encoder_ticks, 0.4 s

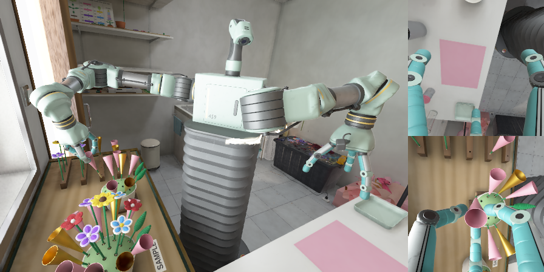R joints 106 60 -118 93 -115 120 56, 405 -425 235, -38 -5 -92, -37 93 10, 31, tips 0 -24 146, 20 11 147, -21 12 146. L joints 94 -11 72 139 30 124 97, 254 400 325, 0 0 -100, 0 -100 0, 142, tips 0 82 147, 71 -41 147, -71 -41 147. Torso joints 449. Base. Camera 837 201 591, -87 -33 -36, -38 92 8
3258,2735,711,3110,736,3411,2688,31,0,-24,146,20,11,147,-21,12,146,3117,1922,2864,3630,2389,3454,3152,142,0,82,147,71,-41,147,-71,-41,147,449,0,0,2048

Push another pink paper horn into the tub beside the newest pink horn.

3185,2469,683,2823,808,3502,2571,16,0,-22,145,17,10,146,-18,10,145,3118,1922,2863,3632,2388,3453,3151,142,0,82,147,71,-41,147,-71,-41,147,449,0,0,2048
